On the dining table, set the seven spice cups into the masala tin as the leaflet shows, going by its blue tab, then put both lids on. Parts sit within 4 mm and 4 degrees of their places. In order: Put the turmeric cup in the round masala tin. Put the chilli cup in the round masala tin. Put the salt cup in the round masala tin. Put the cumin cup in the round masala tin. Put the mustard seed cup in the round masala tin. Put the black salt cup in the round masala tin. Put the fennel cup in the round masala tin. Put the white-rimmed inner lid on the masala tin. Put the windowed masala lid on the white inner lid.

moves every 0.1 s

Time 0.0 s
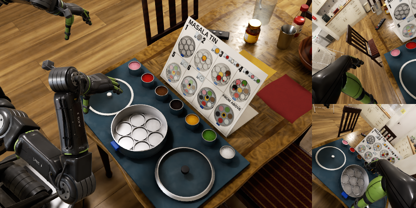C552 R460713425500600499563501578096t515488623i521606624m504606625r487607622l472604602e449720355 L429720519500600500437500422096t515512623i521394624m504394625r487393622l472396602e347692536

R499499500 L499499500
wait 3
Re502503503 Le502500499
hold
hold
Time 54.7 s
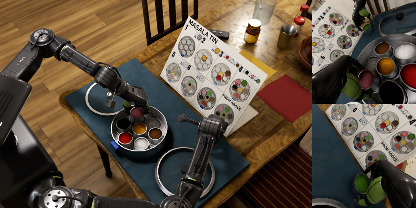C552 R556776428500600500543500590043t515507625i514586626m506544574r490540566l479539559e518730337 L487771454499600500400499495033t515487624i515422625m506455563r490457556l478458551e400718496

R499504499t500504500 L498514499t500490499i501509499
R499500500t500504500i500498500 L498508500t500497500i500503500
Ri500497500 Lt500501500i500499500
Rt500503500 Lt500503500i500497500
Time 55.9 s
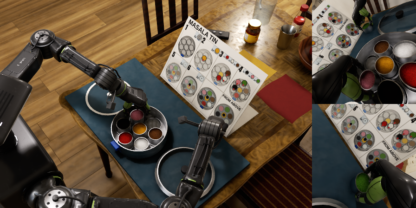C552 R557777428500600500543500590032t515514624i515580626m506544571r490540564l479539557e518731337 L487770454500600500400500495041t515492625i515415626m506456573r490459564l478460557e400719496

Rt500513499i501488499m500500497r500500497 L489469509500497499500t500489500i500512500r500501503
R499496500m500500497r500500497l501500498 L479472519500494500500t500489500i500511500
R498489500m500500497l500500498 L470486529499492500500t500490500i500505500
R498481500500499500500m500500497r500500497l500500498 L465501535499491500500t500502500i500502500
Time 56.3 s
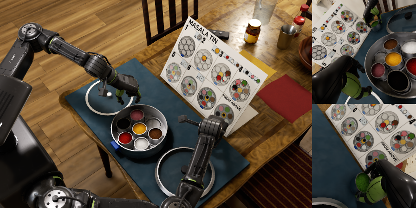C552 R556774428500600500543500590032t515515625i515580626m506544568r490540561l479540555e518731337 L478762463500600500401500485024t515480625i515426626m506456574r490460566l479461559e390713499

R498470501500494500500m500500497l500500498 L463509537500491500500t500498499i500507499m500500499r500500499l500499499
R496462501500489500500m500500497r500501497l500501498e501483506 L463510537500491500500t500497500i500503500m500500501r499500500l500499500e453506506
R487463504500485500500 L464510535500491500500t500495499i500503499m499500500r500500499e455504503
R479471506500483499500t501512498m500501498r500501498l500501498 L466509533500492500500t500498500i500499500m500500501r500500501l500500501
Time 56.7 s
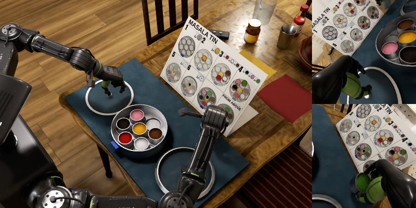C552 R553760430500600500526500596032t515515625i515580626m506544565r490541558l478540552e518725338 L462766479501600500404501472020t515478624i515430625m506456574r490460566l479460559e369716502

R471484508500482500500 L472507526500494500500
R468493510500482500500 L480505518500496500500
R467500510499482500500m500500499r500501499l500501499 L490502509
R468501510500482500500 L497500503501499501500
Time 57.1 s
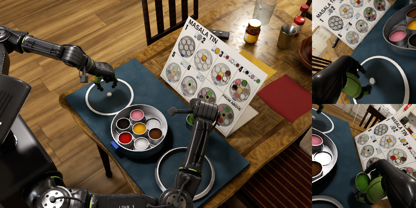C552 R539758434500600500499500600032t515515624i515580626m506545563r490542556l478541551e518725341 L455769486501600499406501467020t515478624i515429625m507456574r490460567l478461560e358719501

R469501509500482500500
R468500509500482500500r499502499
R467500509500482500500e499502512
R467501510500482501500e499499514
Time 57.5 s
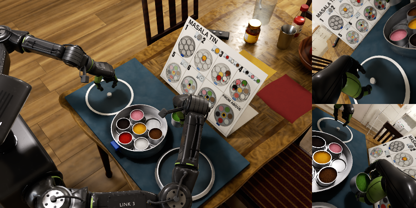C552 R528758438501600500476500597032t515515624i515580626m506545563r490543556l478542551e518727345 L455769486500600500406500467020t515478624i515429625m507456574r490460567l478461560e359718501

R467501510500482501500e498502515
R467501510500482500500e497504516
R465500511500482500500e497502519
R464501511500482500500
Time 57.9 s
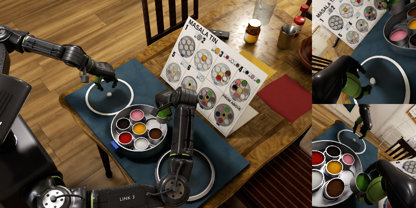C552 R511759443500600500447500585032t515515624i515580626m506545563r489543555l478542550e517727352 L455769486500600500406500467020t515478624i515429625m507456574r490460567l478461560e359718501

R468501509500486500500
R475498507500490500500
R486500503500494500500
hold
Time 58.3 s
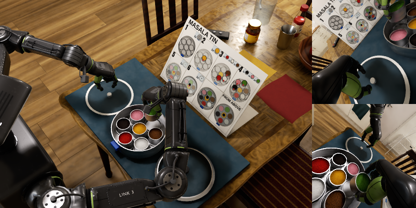C552 R502760446501600500436501577032t515515624i515580626m506545563r489543556l478542550e515728358 L455769486500600500406500467020t515478624i515429625m507456574r490460567l478461560e359719501

hold
hold
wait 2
R501499498 L500499498
hold
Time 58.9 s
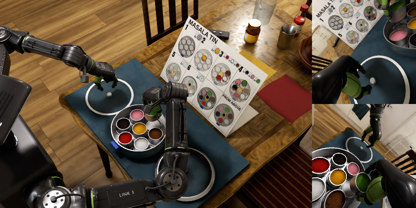C552 R503760446500600500437500577032t515515624i515580626m506545563r489543555l478542550e515728358 L455769486500600500406500467020t515478624i515429625m507456574r490460567l478461560e359719501

hold
hold
R501511499 L501509500
R502524499500501500500 L501520501
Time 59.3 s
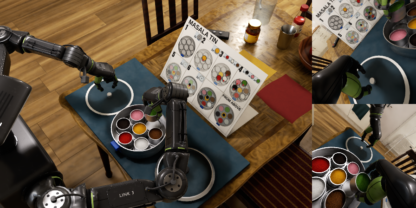C552 R503761446500600500437500577032t515515624i515580626m506545563r489543555l478542550e515729357 L455770486500600500406500467020t515478624i515429625m507456574r490460567l478461560e359719501

R502530499 L501523500e502507501
R501527499 L501519499t500496500i500504500e502503501
R500521499501500500500 L500511499e501502501
R499515499t501509499i501490499 L499504499t500496500i500504500
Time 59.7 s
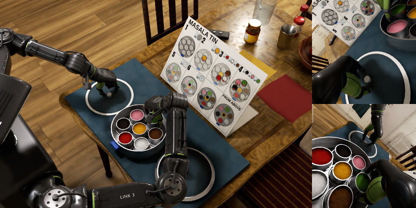C552 R504773446500600499437500578032t515515624i515580626m506545563r489543555l478542550e515735356 L456778486500600500406500467018t515476624i515430625m507456574r490460567l478461560e360722501

R499507499t500503500i500497500 L499500499t500496500i500504500
Rt500499500i500501500 Li500504500
R500500499t500497500i500503500 L500500499t500497500i500504500
Rt500496500i500504500 Lt500497500i500504500
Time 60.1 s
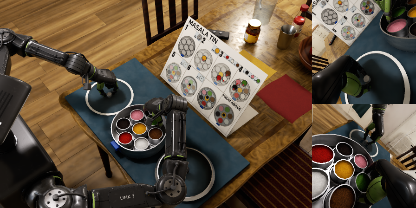C552 R503776446500600500437500578035t515513624i515582626m506545563r489543555l478542550e515736356 L456779486500600500406500467010t515472624i515436625m507456574r490460567l478461560e360722501

Lt500496500i500504500
Rt500497500i500501500m500499503r500499502l500499501 Li500504500
Rm500500506r501496504l501498505 Lt499501500
Rm500500506r500499505l501499504 Lt500497499i501504499m500500499r500500499
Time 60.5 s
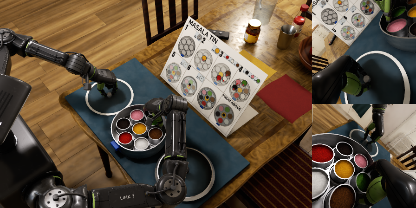C552 R503776446500600500437500578040t515510624i515585626m506544566r490542557l478541552e515736356 L456779486500600500406500467007t515470624i515438626m507456574r490460567l478461560e360722501

R500496499m500500506r500499503l501499506 L500497499t500492498i501508497m500500497r500500497l500500498
R499485499m500500505r500501504 L500490499t501486496i502514495l501500497
R500473497500502500500t500505500i500495500m500499505r500499506l500499504 L500480499t501483495i502515494m500500497r500500497
R503467491500507500500i500496500 L499467499t502483495i503515495m500500497r500500497l501499497
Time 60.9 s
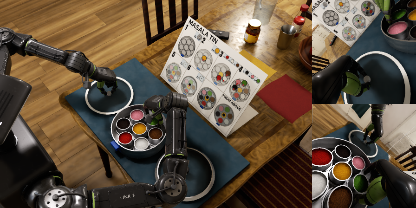C552 R504770446500600500438500579039t515510624i515583626m506544573r490541563l478540558e515734356 L456775486500600500406500467005t515469624i516441625m507456572r490460564l479461557e359721501

R508468483500513500500i500496500 L501458497m500500497r500500497
R513480475500517500500t500504500i500495500e506488468 L509459486m500500497r500500497l500500498
R516493470500519501500i500495500e505493461 L519469473i502516494m500500497r500500497l500500498
R517501469500519501500t500503500 L526484462
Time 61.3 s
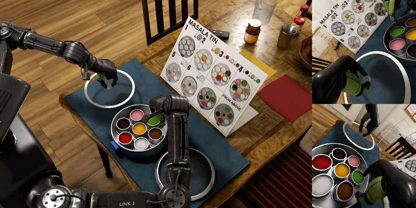C552 R508761437500600500458500591030t515515624i515577626m506543574r490540566l478539559e518729343 L460760481501600500406501467005t515468624i517440625m507456568r490460560l479460554e365714502

R516503470500519500500i500497500l501500500 L529497457m500500497r500499497l500499498
R515502472500519500500t501508499i501491499m500500498r500500498l501500499 L530500456e552491494
R514503472500519500500t500502500i500497500m500501500r500500499l501500500 L530502456m500500497l500499498
R514502472500519500500i500502500r500500501 L530502455
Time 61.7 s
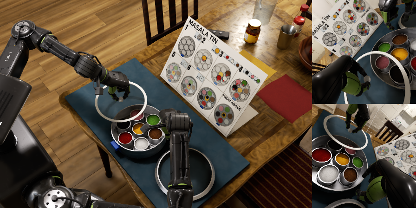C552 R515763424500600500486500599021t516521624i516571625m506543573r490540565l479539559e517729327 L473760462500600500406500467005t515468624i516440625m507456565r490459557l478459552e387711499

R514502472500519500500m500500501r500500501l500500501 L529502455m500499498r500499499l500499499
R514502473500518500500 L528501457e549496479
R514502473500518500500 L527501460e545497477
R515503472500519500500 L521501468r499499499e535499480
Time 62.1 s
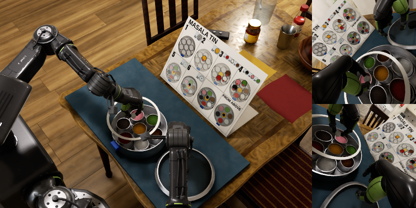C552 R522764412500600501514499599025t515519624i515575626m506543574r490540566l479539560e514728314 L486761443500600500406500467005t515468624i516440625m507455563r490458556l478458551e409710491

R515503471500519500500 L514501477e523499485
R515503470499519500500 L507500489
R515502470499518500500
R514501473500515500500
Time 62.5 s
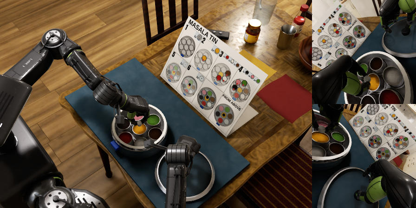C552 R528766400500600500538500592025t515519624i515575626m506543574r490540566l479539560e510727302 L490762437500600500406500467005t515468624i516440625m507455563r490458556l478458551e415710486

R511502478500512500500
R506501487499507500500
hold
hold
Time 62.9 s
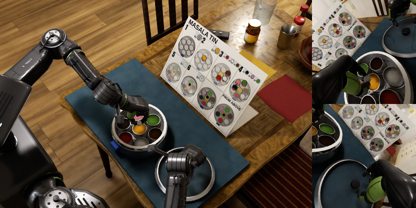C552 R533767393499600500552500586025t515519624i515575626m506543574r490540566l479539560e507726298 L490762437500600500406500467006t515468624i516440625m507455563r490458556l478458551e415710487

Lt503484495i502515495r500499500
hold
hold
R498498501 L498498500
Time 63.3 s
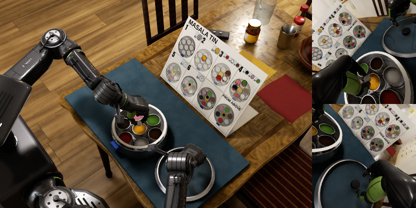C552 R533767393500600500552500586025t515519624i515575626m506543574r490540566l479539560e507726298 L490762437500600500406500467005t516468624i516440625m507455563r490457556l478458551e415710487

L498498501
hold
hold
hold
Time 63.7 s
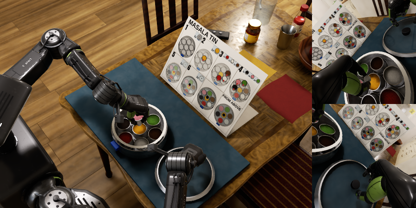C552 R532767393500600500551500586025t515519624i515575626m506543574r490540566l479539560e507726298 L490761437500600500406500467005t516468624i516440625m507455563r490457556l478458551e415710487

R497509501 L498501500
R496519502 L498503500
R497521502501500499500 L498505500
R498518501t500506500i500495500e499500499 L498507500
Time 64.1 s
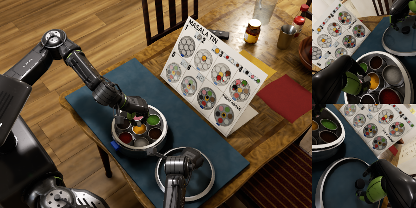C552 R532774394500600501551499586025t515519624i515575626m506543574r490540566l479539560e507728298 L490763437500600500406500467005t516468624i516440625m507455563r490457556l478458551e415711487

R498511500e499499498 L498508500
R499503500500500500500i500494500 L499507500
R499500500t500504500i500494500 L499507500
R499500500t500504500i500494500 L499506500
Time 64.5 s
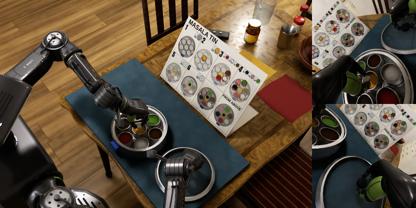C552 R532777394500600501551500586015t515525624i515568626m506543574r490540566l479539560e507728298 L490767437500600500406500467005t516468624i516440625m507455563r490457556l478458551e415713487

Rt500504500i500494500 L499503500
Rt500502499i500496499 L499501500
Rt500509498i501490497m500500498r500500498l500500498
Rt501515496i502484495m500500497r500500497l501500497
Rt501517495i502483494m500500497r500500497
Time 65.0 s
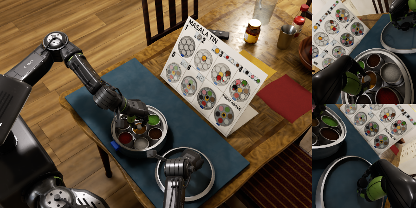C552 R532777394500600501551499586013t515527624i515566625m506543572r490540565l479539558e507728298 L490768437500600500406500467005t516468624i516440625m507455563r490457556l478458551e415714487

Rt502517495i503482494m500500497r500500497l501501497
R499498500t502519495i503480494m500500497r500500497 Lt501488496i502512496
R499490500t502520494i503479493m500500497r500500497l500500498 L498500500t500496499i501504499
R498480500t502521494m500500497r500500497l500500498 Lt500501500i500499500
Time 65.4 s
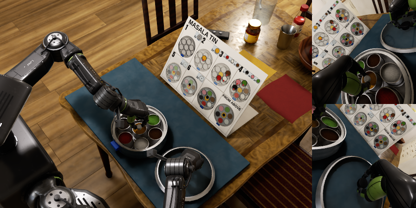C552 R532775393500600500551500586012t515527624i515566625m506543568r490540561l479540555e507728298 L490768437500600500406500467006t516469624i516440626m507455563r490457556l478458551e415714487

R499466500m500500497l500500498 Lt500503500i499497500
R497457502m500500497r500501497l500501498 L498497501t500505500i499495500
R487459512m500500497l500501498 L497486503t500511500i500488500m500502503r500502503l501502502
R476468523 L495475508500499500500t500507500i500490500m500501504r500503504l500501503
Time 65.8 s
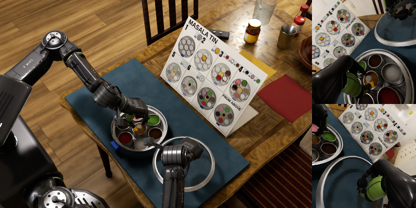C552 R528759397500600501551499586012t515527624i515566625m506543564r490541558l478541552e509725300 L489764438500600500406500467018t516477624i515431626m507456564r490458558l478459552e414713488

R468484532i504479493m500501498r500501499l500501499 L488475522500495500500t499504500i500494500m500501508r500502506l501502505
R463496537 L480482536500492500500i500499500m500501507l500501503
R460501539499500500500e515499542 L475490544500490500500i500501500m499500506l501502503e463493519
R460501538m500501499r499501499 L474495547500489500500m499500504r500500502l501501503
